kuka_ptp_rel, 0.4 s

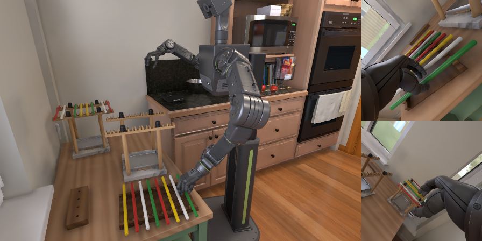R joints 130 113 -102 123 107 -61 -16, 392 -390 491, 34 19 -92, 81 44 39, 38, tips 12 13 105, 20 64 106, 5 65 106, -8 34 56, -18 33 50. L joints 34 70 -110 112 -38 -57 128, 298 326 30, 16 2 -99, -98 -12 -16, 21, tips 12 -23 104, 20 -56 105, 5 -56 105, -8 -34 55, -18 -33 50. Torso joints 839. Base. Camera 423 1023 614, -15 -93 -35, -99 17 -2

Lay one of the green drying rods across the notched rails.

R: GRIP(38.4)
L: PTP_REL {A1 -0.18, A2 -0.20, A3 -0.01, A4 -0.32, A5 -0.19, A6 -0.01, A7 0.24}
L: GRIP(9.4)
L: SET_thumb({thumb_x 0.0, thumb_y -4.8, thumb_z -0.4})
L: SET_index({index_x 0.0, index_y 6.3, index_z 0.0})
L: SET_middle({middle_x 0.0, middle_y 7.6, middle_z 0.0})
